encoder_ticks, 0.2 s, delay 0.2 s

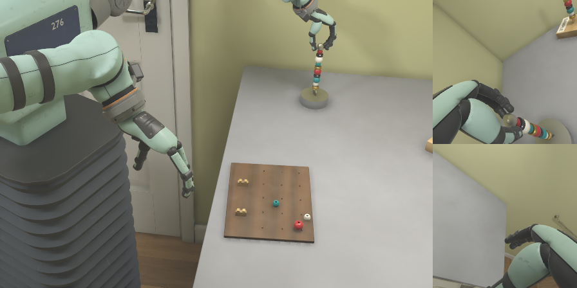R joints 101 66 -80 118 -135 90 -129, 484 -146 308, 0 0 -100, 100 0 0, 81, tips 13 -10 103, 18 89 104, 3 90 105. L joints 1 100 -13 91 83 -66 85, 403 642 180, -1 -1 -100, -59 -81 1, 21, tips 13 -22 105, 20 -56 105, 6 -56 105. Torso joints 317. Base. Camera 923 -671 875, -44 67 -60, 84 55 0
3193,2804,1139,3386,513,3067,583,81,13,-10,103,18,89,104,3,90,105,2055,3184,1903,3080,2998,1302,3019,21,13,-22,105,20,-56,105,6,-56,105,317,0,0,2048

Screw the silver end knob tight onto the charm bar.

3193,2806,1140,3387,513,3066,582,81,13,-10,103,18,89,104,3,90,105,2401,3014,1726,2976,3100,682,3692,21,12,-22,105,20,-57,105,6,-56,105,317,0,0,2048
